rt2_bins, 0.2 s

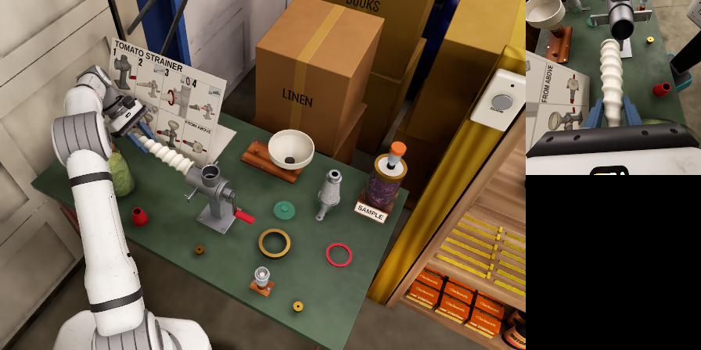R 638 131 152, -23 -54 -81, -92 39 1, 34. Camera -137 -260 1111, 59 4 -81, 9 -100 2

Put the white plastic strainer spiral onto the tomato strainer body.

0 113 131 125 103 137 124 211
